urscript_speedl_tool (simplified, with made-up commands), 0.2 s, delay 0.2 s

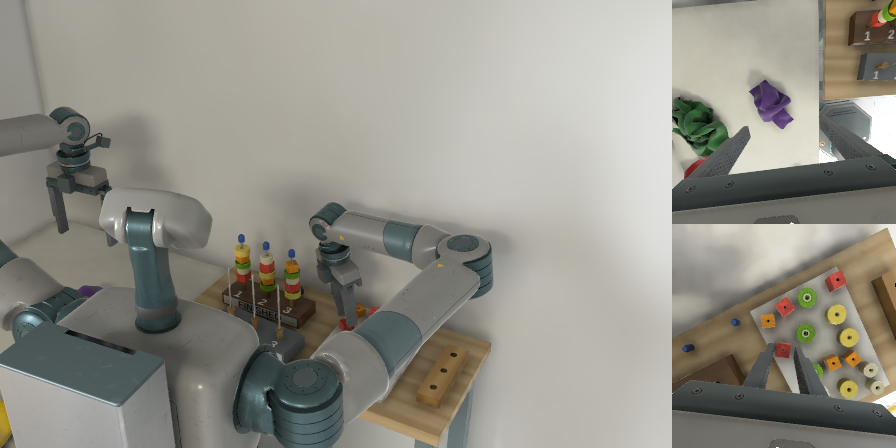R 33 1037 1427, 15 99 8, 45 0 -89, 37. L -556 860 1491, 0 100 0, 92 0 -40, 128. Base. Camera 1090, 0 49 87, 100 -1 0

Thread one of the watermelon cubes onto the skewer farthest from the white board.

right: speedl(in_tool([-0.003, 0.002, 0.016, 0.00, 0.00, 0.00]), a=5)
right: rq_move(181)
left: speedl(in_tool([0.000, 0.000, 0.000, 0.00, 0.00, 0.00]), a=5)
left: rq_move(0)
set_base([0.000, 0.000, 0.00])
